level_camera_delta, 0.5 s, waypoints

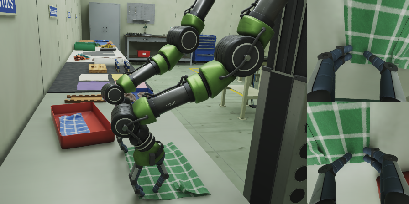R -71 479 969, 1 100 1, -97 1 -25, 26, tips 0 -23 146, 12 20 146, -12 20 147. L 3 479 695, 1 100 0, 97 -1 25, 26, tips 0 22 145, 12 -21 146, -12 -21 146. Base. Camera 1316, 1 29 96, 100 -4 0

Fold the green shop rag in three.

R496502500500500500484t500509500i500493500m500491500 L496502498500500500484t500491500i500508500m500507500 B500500500
